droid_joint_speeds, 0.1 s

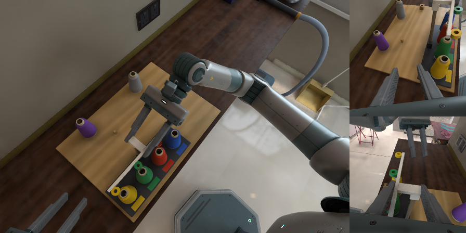R joints 63 24 -44 106 -83 75 -24, 562 60 239, -8 85 -53, 100 9 -1, 58. L joints 43 58 -18 117 -86 82 -16, 580 284 196, 35 -61 -71, -87 -50 0, 44. Torso joints 686. Base. Camera 408 118 791, 24 -33 -91, -72 -69 6

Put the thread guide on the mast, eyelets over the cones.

[0.00, 0.00, 0.00, -0.02, 0.00, 0.00, -0.01, 0.63, 0.01, -0.01, -0.01, -0.02, 0.00, 0.01, -0.01, 0.65, -0.001, 0.000, 0.000, 0.00]
